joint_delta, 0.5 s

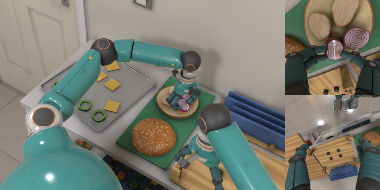R joints 156 83 -80 123 136 -102 -12, 323 -184 283, 0 0 -100, 0 100 0, 126, tips 0 -75 146, 12 74 147, -12 74 147. L joints 120 53 -84 76 -79 87 37, 605 145 57, -1 0 -100, 98 -21 -1, 33, tips 0 29 130, 12 -21 132, -12 -20 131. Torso joints 370. Base. Camera -149 -472 1168, 44 50 -74, 78 -63 4

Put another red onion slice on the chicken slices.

L499504500510495494506517t500505501i500488501m500487501
